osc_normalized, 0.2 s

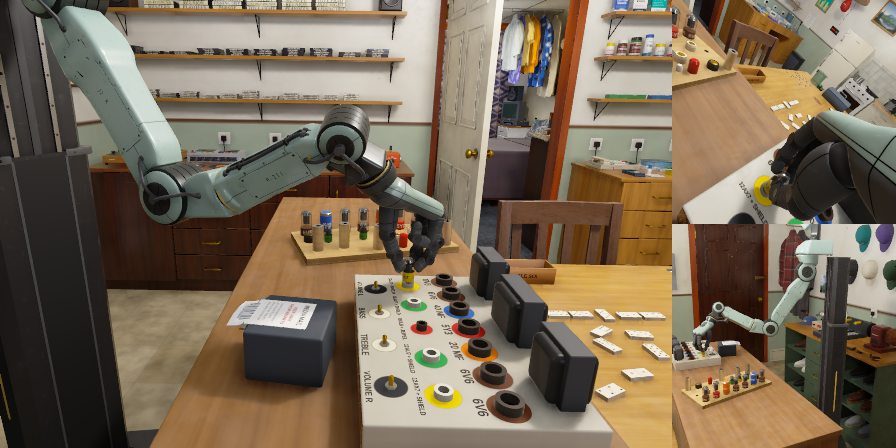R 693 116 103, 4 4 -100, 69 72 5, 11, tips 20 41 148, 32 71 150, 7 70 149, -14 52 67. Base. Camera 863 -609 388, -38 88 -29, 92 40 1

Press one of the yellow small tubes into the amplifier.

[0.000, -0.006, 0.051, 0.000, 0.000, 0.000, 0.82, -0.002, -0.006, 0.002, 0.000, 0.007, 0.000, 0.000, 0.007, 0.001, 0.000, 0.000, 0.000, 0.000, 0.000, 0.000]
